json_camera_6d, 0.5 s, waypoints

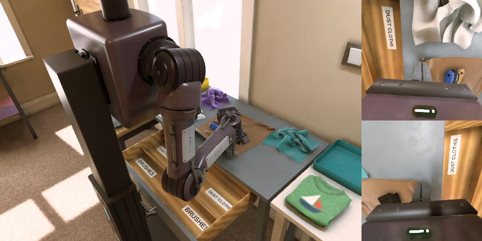R 211 139 1098, 18 75 64, -77 52 -38, 2. L 54 37 1261, 19 75 64, 77 -52 38, 2. Base. Camera 1613, -10 -80 -59
{"right": {"position": [0.211, 0.139, 1.098], "rotation": [0.613, 0.423, -0.667, -0.768, 0.515, -0.380], "gripper": 0.002}, "left": {"position": [0.054, 0.037, 1.261], "rotation": [-0.610, -0.418, 0.673, 0.769, -0.517, 0.375], "gripper": 0.002}, "base": [0.000, 0.000, 0.000]}

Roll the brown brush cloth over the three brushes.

{"right": {"position": [0.219, 0.108, 1.085], "rotation": [0.613, 0.420, -0.669, -0.761, 0.542, -0.357], "gripper": 0.003}, "left": {"position": [0.064, 0.007, 1.251], "rotation": [-0.613, -0.416, 0.671, 0.759, -0.545, 0.356], "gripper": 0.003}, "base": [0.000, 0.000, 0.000]}
